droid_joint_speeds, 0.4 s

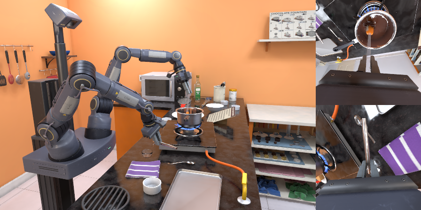R joints -3 42 28 101 -36 35 73, 477 33 974, 16 39 -91, -35 -84 -42, 12. L joints -26 28 -59 70 27 68 125, 573 348 1175, 43 -16 -89, 37 93 1, 11. Torso joints 546. Base. Camera 814 -1003 1430, -30 92 -24, 95 30 -1

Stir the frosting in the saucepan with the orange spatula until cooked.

[0.00, -0.01, 0.00, 0.01, 0.00, 0.00, 0.00, 1.00, 0.01, -0.22, -0.06, 0.17, -0.10, 0.00, -0.15, 1.00, 0.000, 0.000, 0.000, 0.000]
